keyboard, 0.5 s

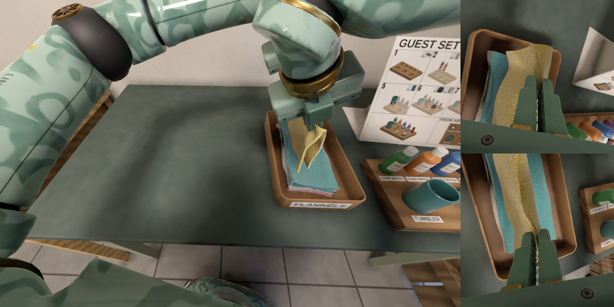R 162 214 245, 46 85 25, 88 -47 -3, 5. L 170 214 417, 46 83 32, 88 -47 -3, 4. Base. Head 14 52. Camera 1242, 0 78 62, 100 0 0

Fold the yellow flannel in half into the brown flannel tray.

R> x1 L> x2 B 3 -93 0.0
